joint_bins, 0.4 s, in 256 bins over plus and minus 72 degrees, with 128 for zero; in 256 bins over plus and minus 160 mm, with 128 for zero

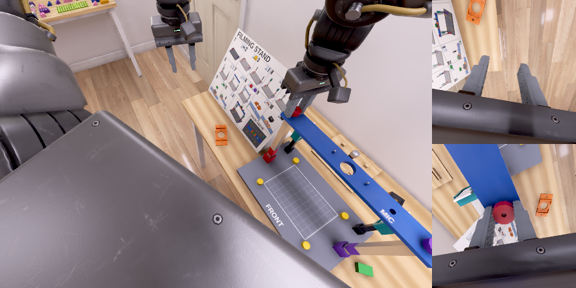R joints 119 -10 -107 86 -70 30 132, 476 62 281, 0 0 -100, -81 58 0, 27. L joints 144 52 -132 125 -75 27 -157, 412 379 312, 0 0 -100, -75 66 0, 42. Torso joints 714. Base. Camera 105 41 634, 41 30 -86, 59 -81 0

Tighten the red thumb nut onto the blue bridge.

129 128 126 128 130 129 133 40 128 128 128 128 128 128 128 97 129 128 128 128
